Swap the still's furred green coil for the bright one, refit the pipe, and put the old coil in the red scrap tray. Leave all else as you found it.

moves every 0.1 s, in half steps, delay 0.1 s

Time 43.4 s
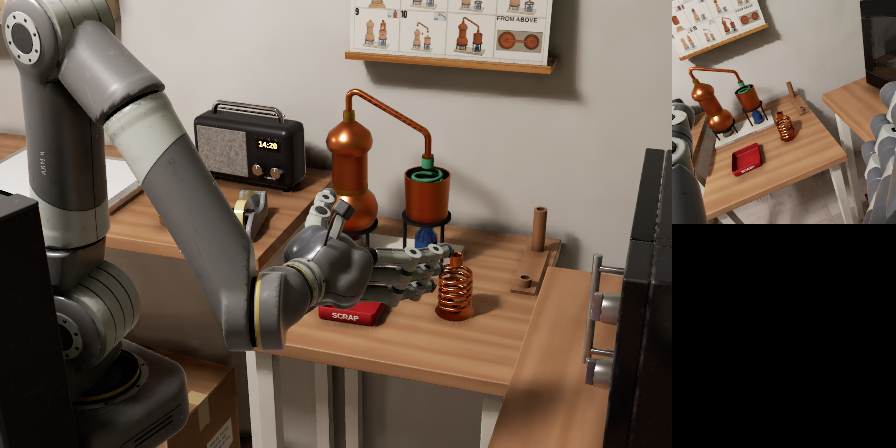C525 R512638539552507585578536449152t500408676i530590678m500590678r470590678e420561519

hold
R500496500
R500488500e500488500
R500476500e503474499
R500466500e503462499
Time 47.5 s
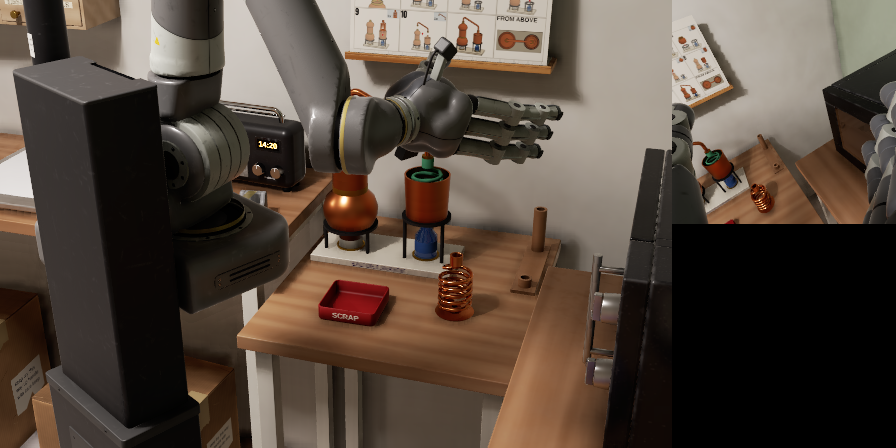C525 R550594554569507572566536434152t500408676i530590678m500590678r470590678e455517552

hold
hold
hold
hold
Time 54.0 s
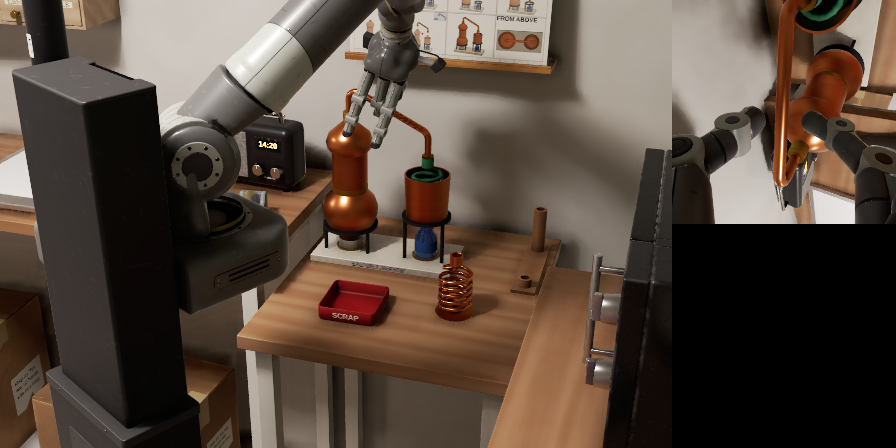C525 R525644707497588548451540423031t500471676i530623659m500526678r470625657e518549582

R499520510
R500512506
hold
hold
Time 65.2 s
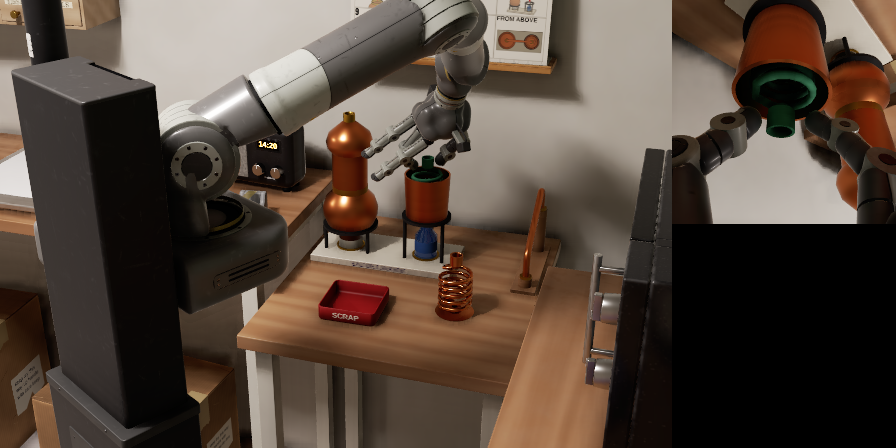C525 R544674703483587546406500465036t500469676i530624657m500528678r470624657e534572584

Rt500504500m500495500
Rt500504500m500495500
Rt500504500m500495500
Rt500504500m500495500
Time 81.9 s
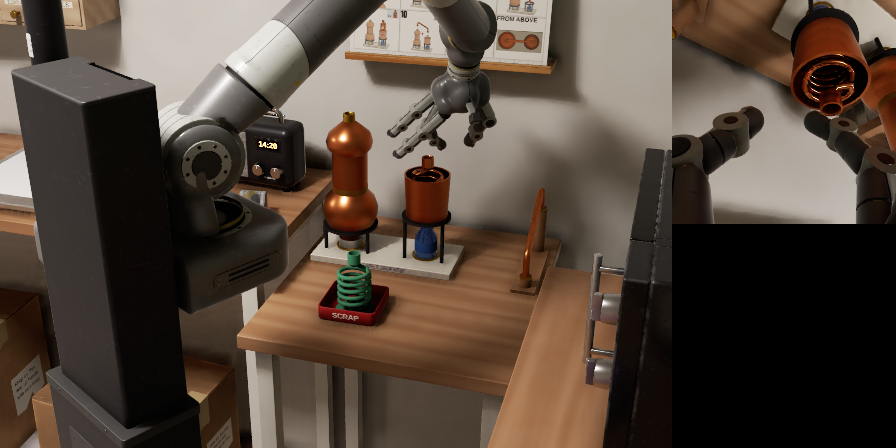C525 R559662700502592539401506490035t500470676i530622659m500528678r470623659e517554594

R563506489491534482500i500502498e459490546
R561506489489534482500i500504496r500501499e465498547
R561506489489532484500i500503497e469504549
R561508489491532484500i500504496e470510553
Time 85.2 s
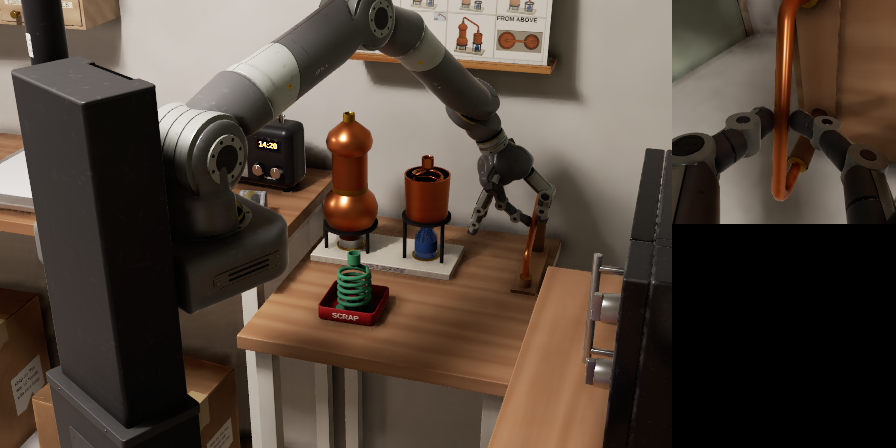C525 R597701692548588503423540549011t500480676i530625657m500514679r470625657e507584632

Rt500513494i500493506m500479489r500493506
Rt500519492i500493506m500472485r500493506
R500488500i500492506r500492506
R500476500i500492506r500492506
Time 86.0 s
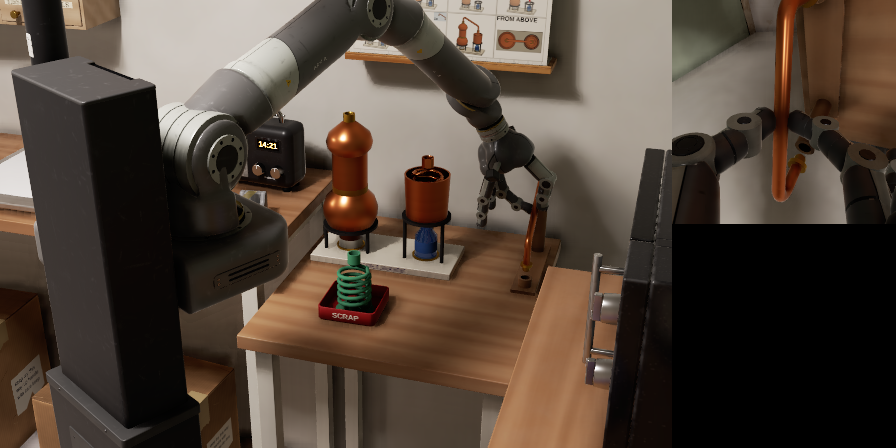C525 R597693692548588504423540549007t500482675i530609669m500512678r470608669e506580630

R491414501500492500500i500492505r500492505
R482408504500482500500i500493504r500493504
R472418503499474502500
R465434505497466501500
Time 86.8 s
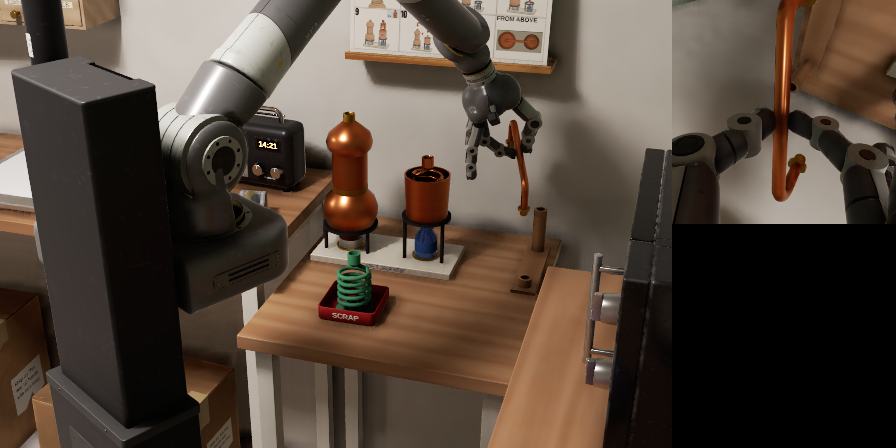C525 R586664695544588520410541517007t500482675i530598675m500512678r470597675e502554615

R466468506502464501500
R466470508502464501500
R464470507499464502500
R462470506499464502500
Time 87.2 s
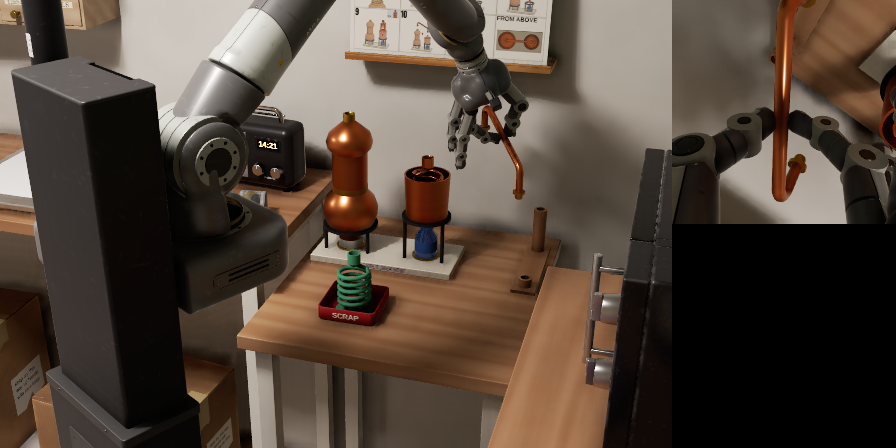C525 R578657697537588532409541492007t500482675i530597676m500512678r470596676e503547605

R461470508501464503500
R460470508501462503500
R457470509502462501500
R454470510500464500500
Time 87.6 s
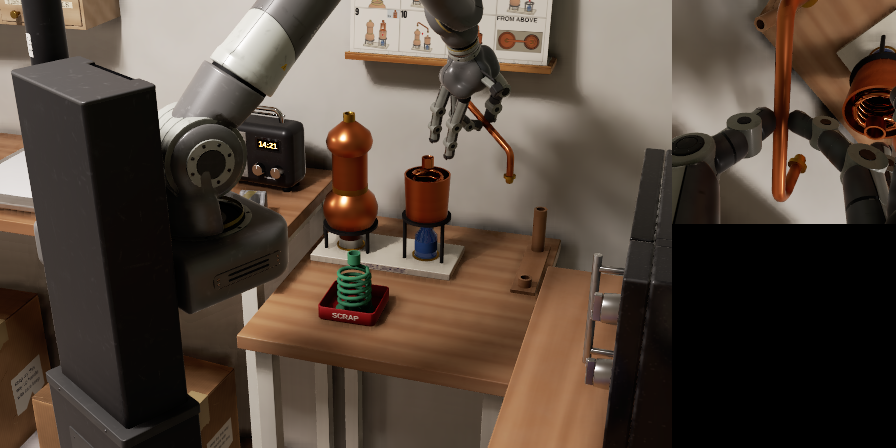C525 R568650699526588540415541466007t500482675i530597676m500512678r470596676e506544596

R449470513499464502500
R442472514501464503500
R434472516501464503500e525508462
R425470517499464502500e534516461
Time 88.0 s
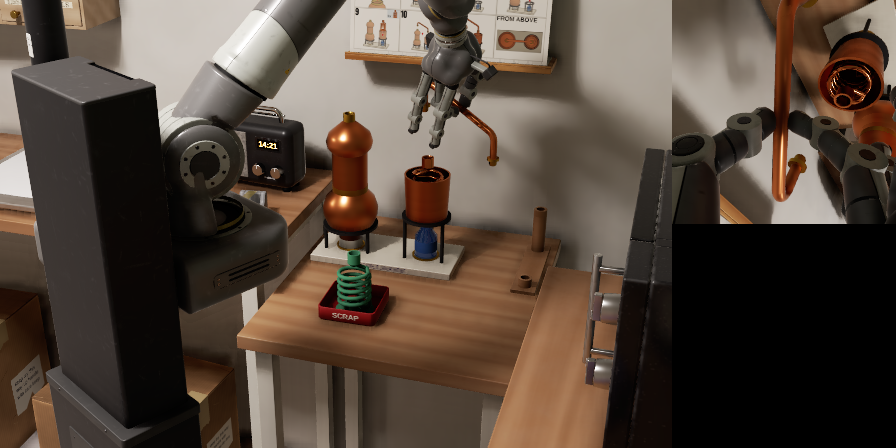C525 R556643702514588546427541445007t500482675i530597676m500512678r470596676e509542588

R415470520499466502500e534518467
R408474524501470503500e524514479
R408478524502476501500e518514489
R415486520500480500500e509510499
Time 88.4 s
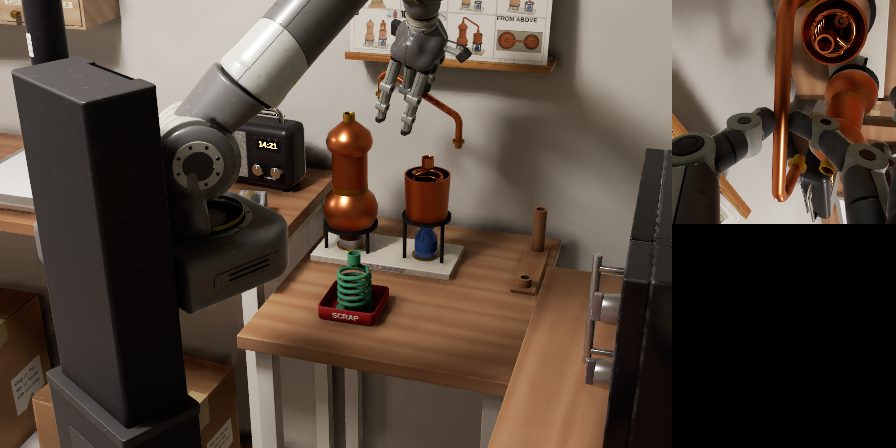C525 R537637707502588548443541429007t500482675i530597676m500512678r470596676e515545582

R436506514499484502500
R456526511499488502500
R479532506
R493526502
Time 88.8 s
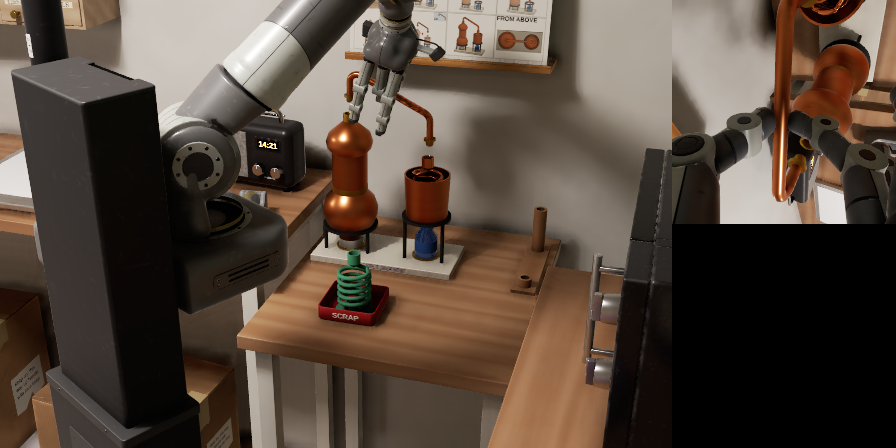C525 R524640710497588548451540423007t500482675i530597676m500512678r470596676e516547583

R498512499
hold
hold
R500500500
R500504500
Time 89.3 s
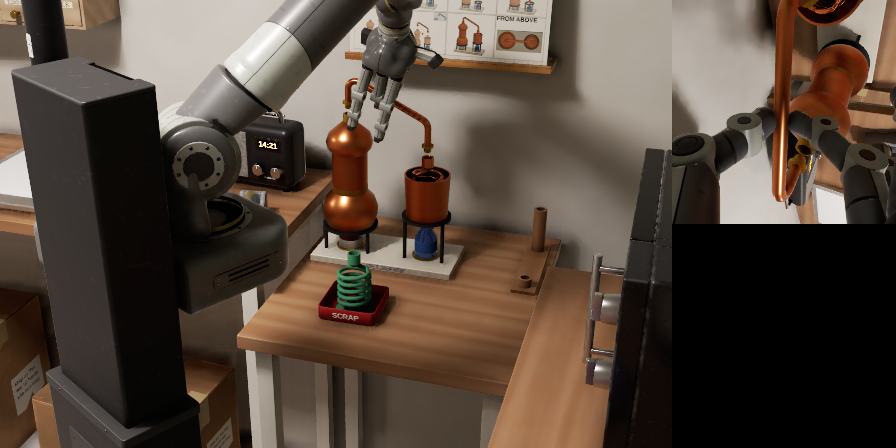C525 R524642710497588548451540423007t500482675i530597676m500512678r470596676e517548584

R500508500502498501500
R500510500
R501510498
R501508498
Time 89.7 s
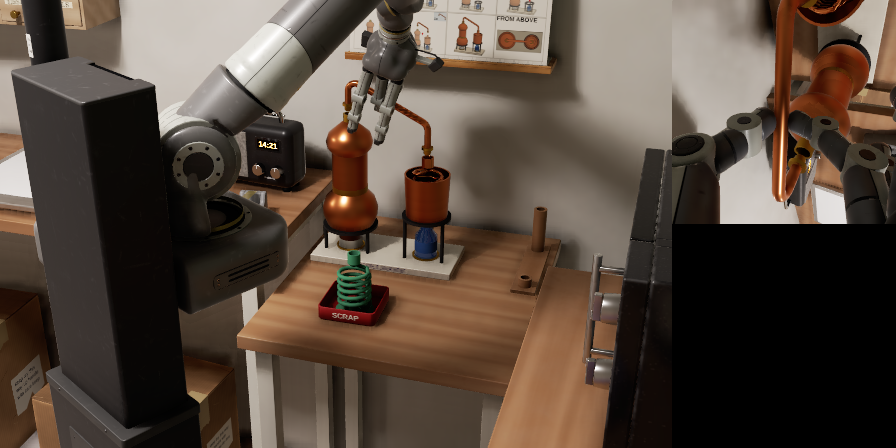C525 R524644710496587548451541423007t500482675i530597676m500512678r470596676e518549584

R500506500
R500506500
R500506500
R500506500
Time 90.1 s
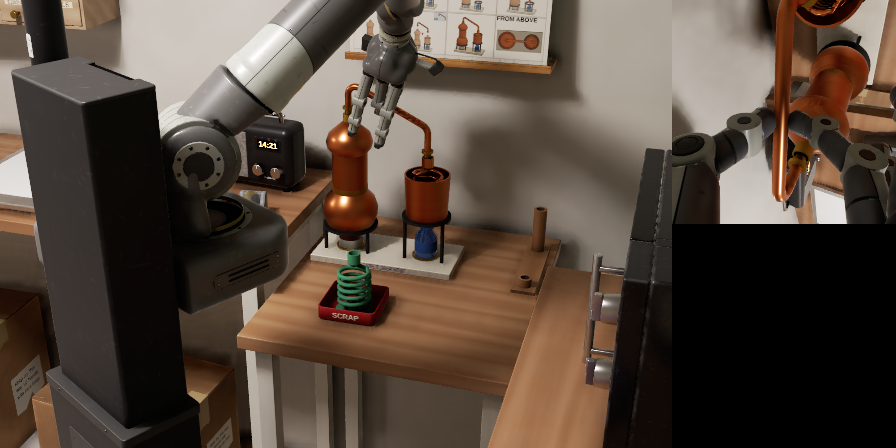C525 R524646710496587548451541423007t500482675i530597676m500512678r470596676e518550584

R500506500
R500506500
R500508500
R500506500
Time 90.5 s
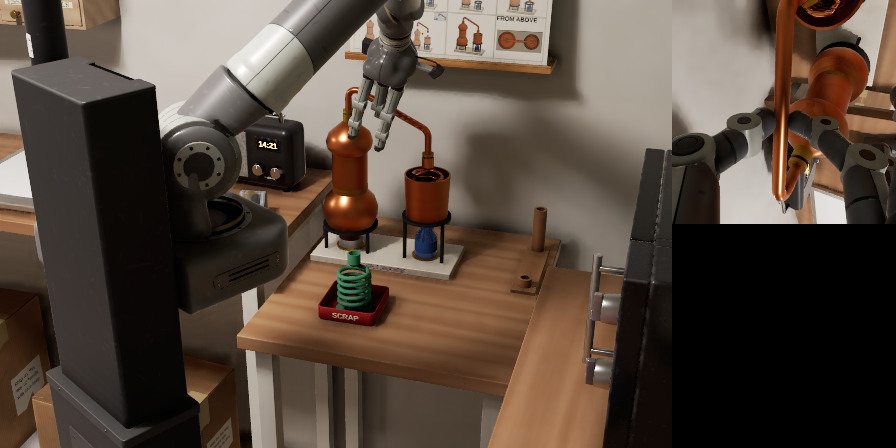C525 R524647710496587548451541423007t500482675i530597676m500512678r470596676e518550585

R500504500
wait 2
R500502500t500513495m500481492r500499500
Rt500504499m500494498r500499500
R500500500t500499500m500501500r500501500
R500498500t500498500m500502500r500501500
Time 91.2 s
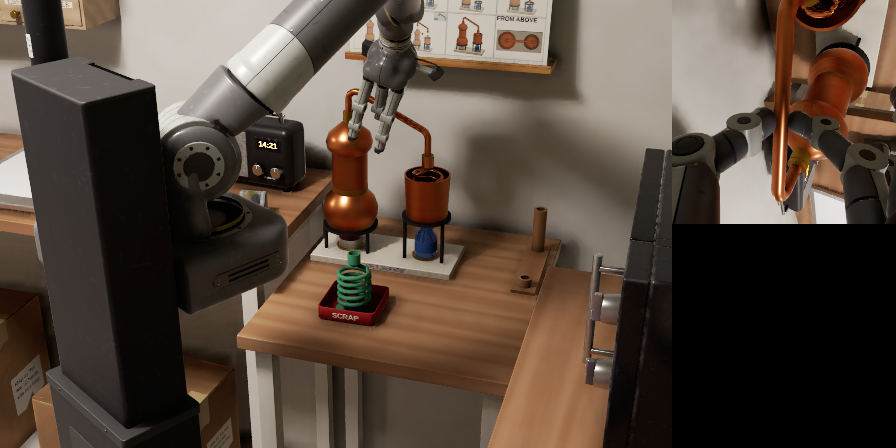C525 R524648710496587549451541423009t500481675i530597676m500513678r470594676e519551585

R499488497t500497500m500503500
R500474494500502500500t500496500i500502499m500505500r500501499
R498458487500504500500t500487500i500514492m500515500r500515492
R493450477500506500500t500479500i500520487m500522500r500517490
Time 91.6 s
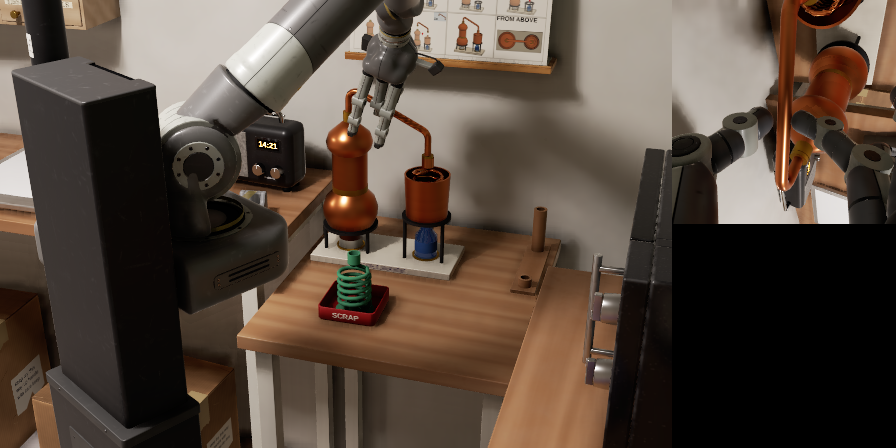C525 R524644709497587549450541423017t500477676i530598675m500518678r470596676e518549584

R480454458500516500500t500478500i500520487m500523500r500516490
R468468439500528500500t500485500i500513490r500511492
R460480430500534500500i500509493r500512490
R458490429498536499500t500497500r500509492
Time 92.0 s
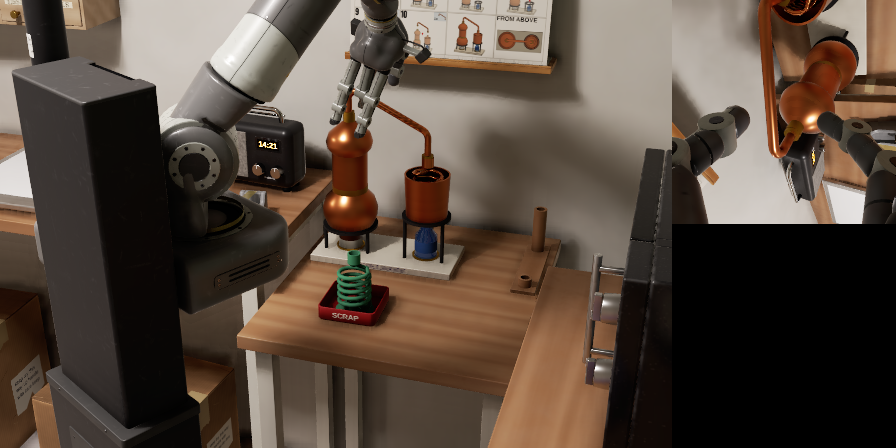C525 R519635698504587549439541432062t500456676i530620661m500541678r470616664e507538576

R465494435497532501500i500503497r500506494
R470494446497528501500i500501499
R477496456498522499500i500501499r500502499
R483498469500514500500i500504496r500501500
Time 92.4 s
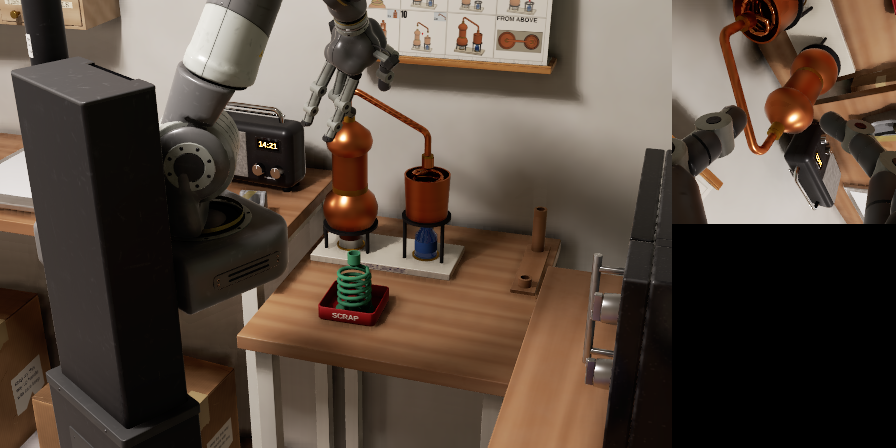C525 R511634685516587546425541449065t500455676i530622660m500543678r470624657e486524570

R491500484499508502500i500503497
Ri500503497
hold
R500500500i500504496
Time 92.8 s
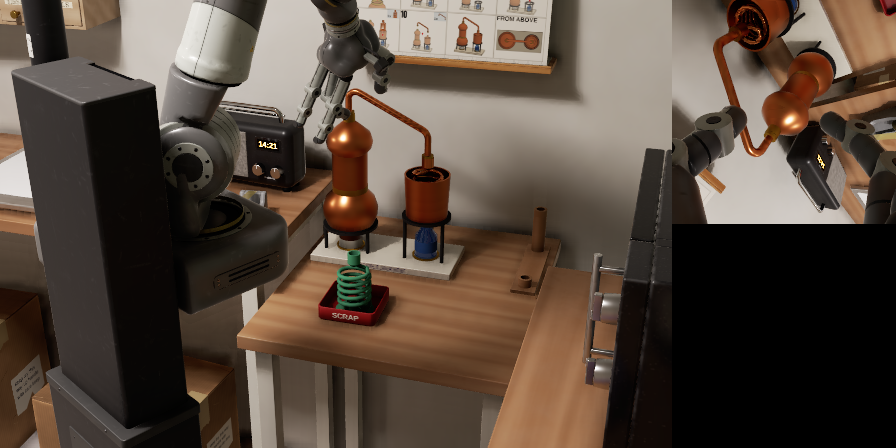C525 R510634682518587545422540453065t500455676i530622659m500543678r470625657e479521568

hold
hold
hold
hold
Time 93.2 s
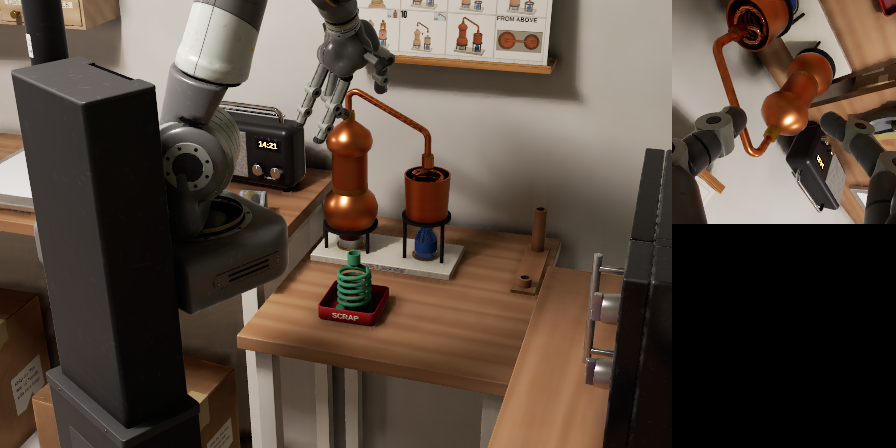C525 R510634682518588545422540453065t500455676i530622659m500543678r470624657e479522568

hold
hold
hold
hold
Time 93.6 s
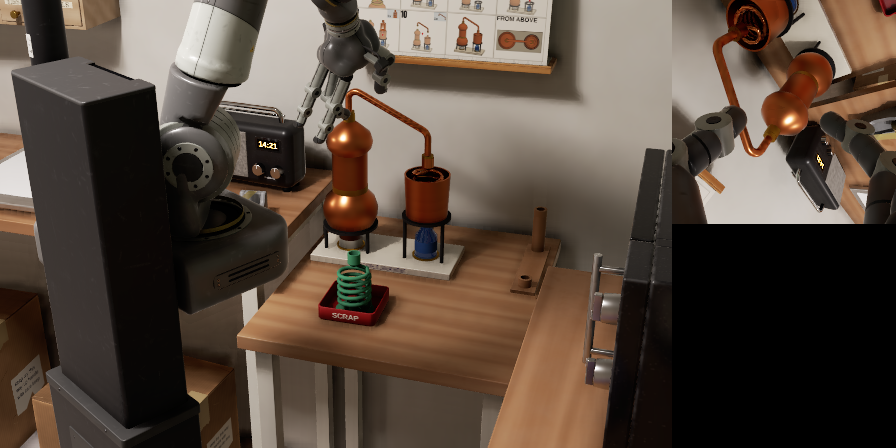C525 R510634682518588545422540452065t500455676i530622659m500543678r470624657e479522568

hold
hold
hold
hold
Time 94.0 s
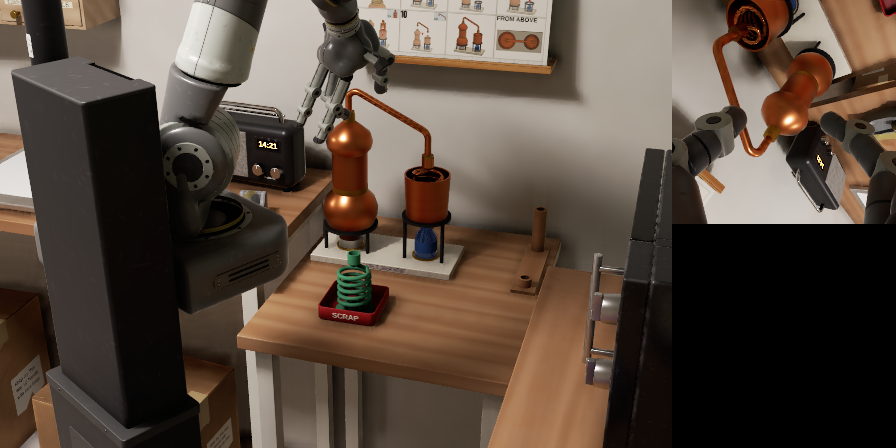C525 R510634682518588545422540452065t500455676i530622659m500543678r470624657e479522568

done
